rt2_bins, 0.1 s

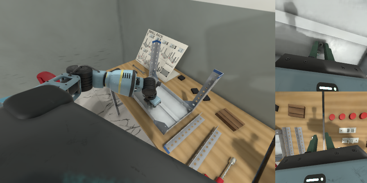R 407 -420 237, 32 -10 -94, -27 -96 1, 26. L 513 128 16, 23 -12 -96, -42 -91 2, 20. Base. Head 28 49. Camera 132 37 577, 58 31 -75, 47 -88 0

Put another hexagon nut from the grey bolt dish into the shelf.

0 128 128 128 128 128 128 195 130 129 132 128 128 129 208 128 128 128 128 128
